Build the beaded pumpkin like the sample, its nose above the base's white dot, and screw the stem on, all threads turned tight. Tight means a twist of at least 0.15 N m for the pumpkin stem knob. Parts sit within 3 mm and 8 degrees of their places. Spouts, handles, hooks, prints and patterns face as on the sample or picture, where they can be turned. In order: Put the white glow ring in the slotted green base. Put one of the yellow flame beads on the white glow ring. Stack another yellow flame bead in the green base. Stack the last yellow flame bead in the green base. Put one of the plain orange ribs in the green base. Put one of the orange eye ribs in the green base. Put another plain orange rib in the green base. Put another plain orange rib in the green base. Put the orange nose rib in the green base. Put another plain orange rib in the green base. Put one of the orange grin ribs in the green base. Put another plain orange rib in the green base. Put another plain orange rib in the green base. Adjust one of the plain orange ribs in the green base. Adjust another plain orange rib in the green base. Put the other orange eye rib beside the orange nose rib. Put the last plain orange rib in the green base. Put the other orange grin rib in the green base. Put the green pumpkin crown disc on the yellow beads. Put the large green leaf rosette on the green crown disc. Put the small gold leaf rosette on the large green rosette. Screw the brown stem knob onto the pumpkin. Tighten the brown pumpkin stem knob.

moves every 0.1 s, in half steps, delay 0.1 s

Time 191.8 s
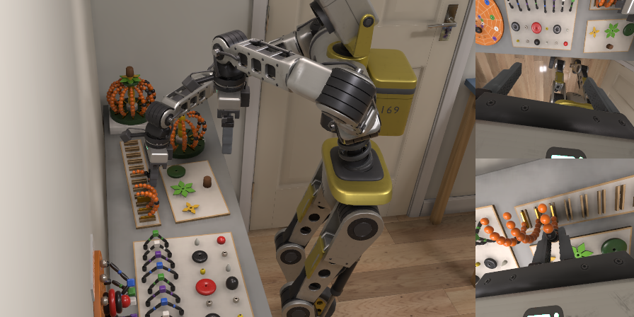C536 R453767581488599489474508596014e505709643 L503689528500600500498500600110e553629477

R534462536
R554474554
R572490573501508498500
R584502585501516498500e546524601
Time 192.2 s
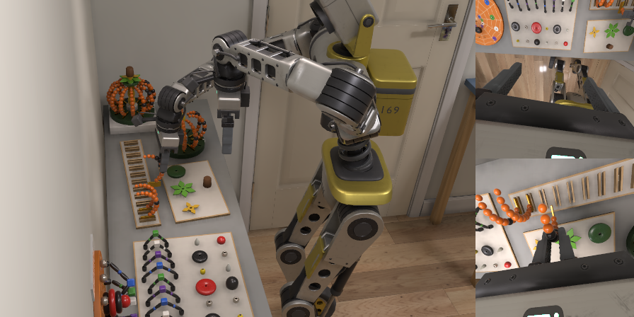C536 R461760591487599489475508596014e506708655 L503689528500600500498500600110e553629477

R588508591503526499500
R589512594505534498500
R588512596505538498500
R585512597505538498500
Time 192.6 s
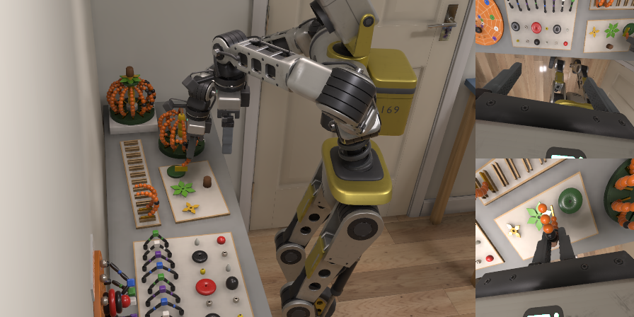C536 R480762611486599494495505600014e517712676 L503689528500600500498500600110e553629477

R581510601505538498500
R575506605505538498500
R557500601505532498500
R535498591505524498500
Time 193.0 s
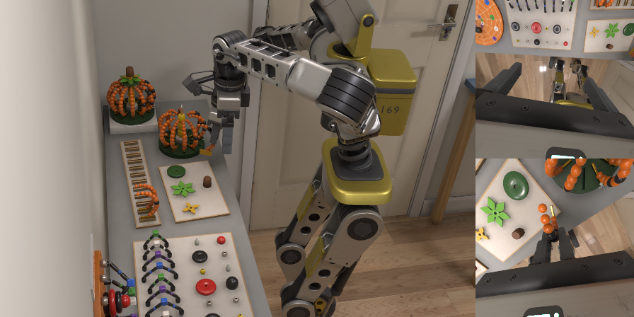C536 R496763633486599501523502597014e533710695 L503689528500600500498500600110e553629477

R503496574503516499500
R475496559
R448500542
R434506529
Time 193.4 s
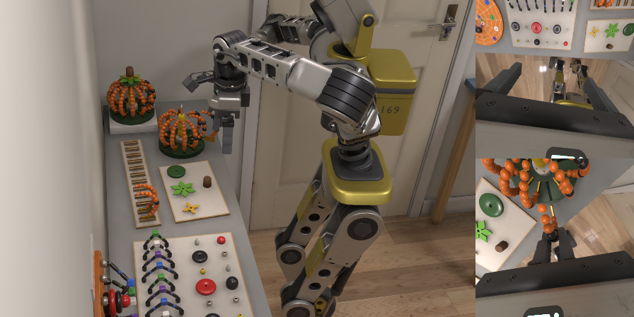C536 R495762648487599504532500595014e543702705 L503689528500600500498500600110e553629477

R448514513
R470518504
R488512501
hold
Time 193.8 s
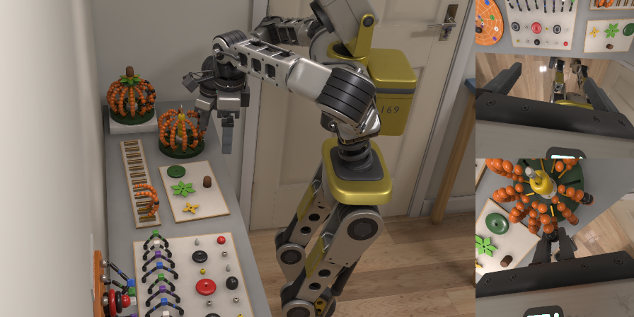C536 R486765650487599504532500595014e539703703 L503689528500600500498500600110e553629477

hold
R501500498
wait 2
R500506500
R500514500500498500500
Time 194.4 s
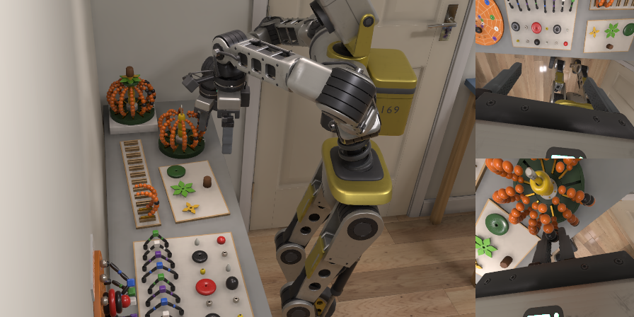C536 R485765650486599504532500595014e539704703 L503689528500600500498500600110e553629477

R500518500
R500518500
R500518500
R500518500497500501500
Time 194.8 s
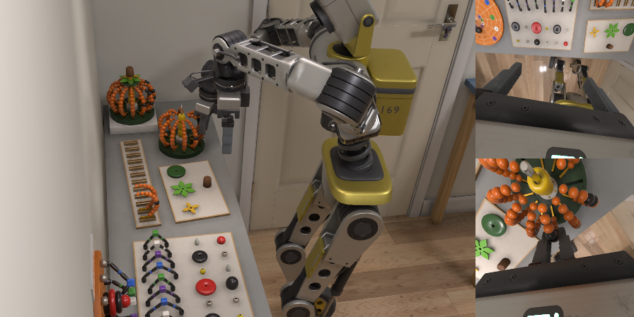C536 R485769650487599504531500595014e540705702 L503689528500600500498500600110e553629477

R500512500
hold
hold
hold
hold
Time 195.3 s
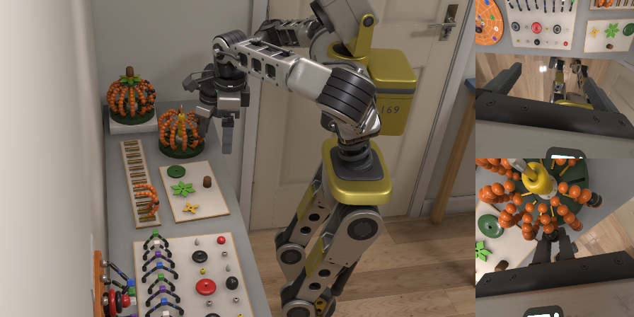C536 R485771650486599503531501595014e540706702 L503689528500600500498500600110e553629477

R500500500500500500510
R500500500500500500509
R500500500
hold
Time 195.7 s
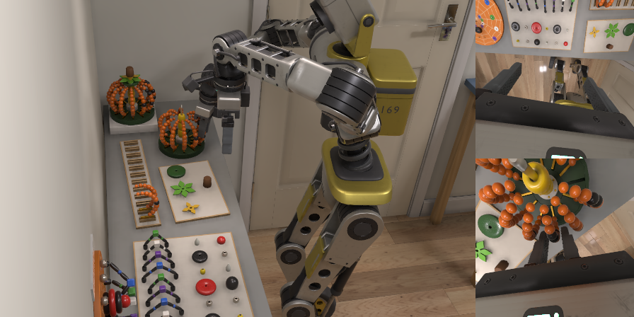C536 R485771650486599503531501595023e540706702 L503689528500600500498500600110e553629477

R500492500
R500478500
R500458500
R500436500
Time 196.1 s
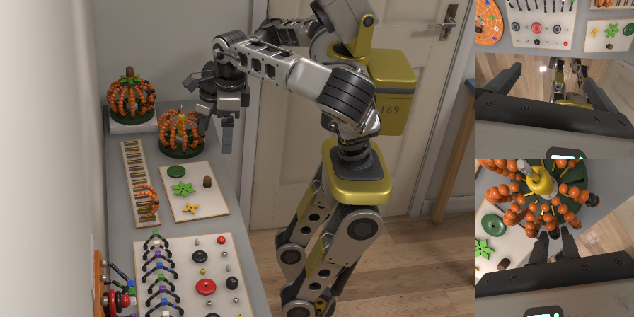C536 R485768650486599503531501595023e540705702 L503689528500600500498500600110e553629477

R500428491
R500434476e479482497
R494452451
R483472424
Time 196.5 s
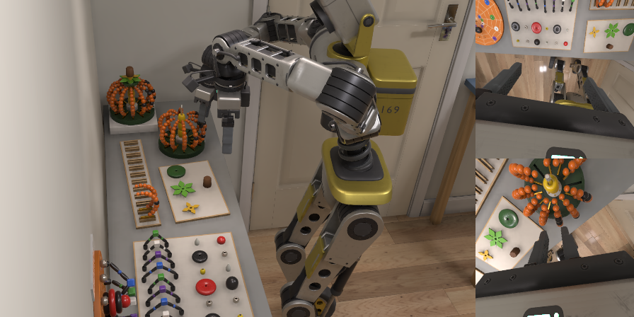C536 R485754647486599503531501595023e538701703 L503689528500600500498500600110e553629477

R471490401500492500500
R460500387503480499500
R454506381504468500500
R452508381504462500500
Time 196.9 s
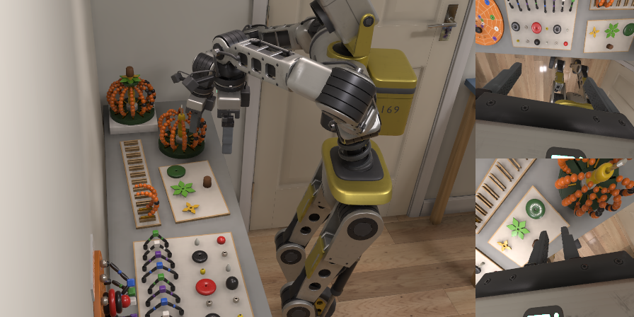C536 R478752624486599503521500598023e523706688 L503689528500600500498500600110e553629477

R450508380504462500500
R448508379506462501500
R445510380506462501500
R445510382504462502500
